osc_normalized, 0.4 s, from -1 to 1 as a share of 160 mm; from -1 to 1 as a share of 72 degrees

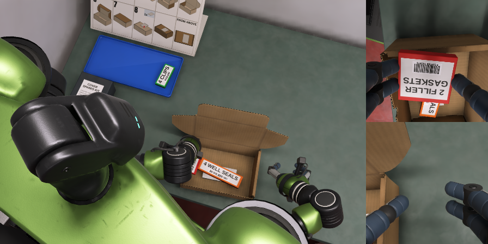R 441 -241 1003, 56 25 -79, 41 -91 -1, 40, tips 0 -29 145, 12 28 147, -12 28 147. L 292 16 986, 4 -3 -100, 97 25 3, 54, tips 0 35 145, 12 -37 147, -12 -37 146. Base. Camera 6 -159 2218, 29 20 -94, 57 -82 0

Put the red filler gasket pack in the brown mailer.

[0.003, -0.008, -0.003, 0.000, 0.000, 0.000, 0.38, 0.000, 0.000, 0.000, 0.000, 0.000, 0.000, 0.000, 0.000, 0.000, 0.260, -0.389, -0.097, 0.026, 0.019, -0.045, 0.37, 0.000, 0.000, 0.000, 0.000, 0.000, 0.000, 0.000, 0.000, 0.000, 0.000, 0.000, 0.000]
